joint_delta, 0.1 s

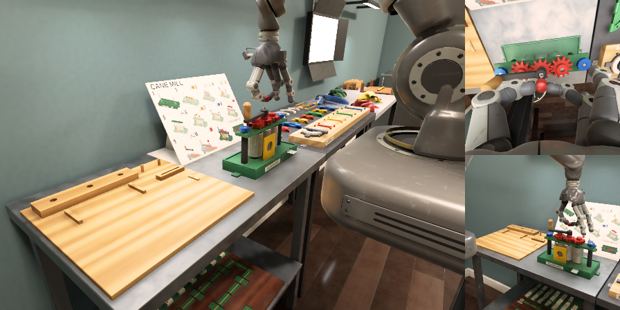R joints 4 29 -32 99 -2 68 35, 541 -262 217, -1 0 -100, -10 -100 0, 16, tips 0 -23 157, 30 94 176, 0 16 159, -30 94 176. Torso joints 761. Base. Camera 25 496 384, 61 -70 -37, -75 -66 0

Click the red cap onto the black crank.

R498501501509508484505485t500508496i500500501m500487494r500500500 B500500500
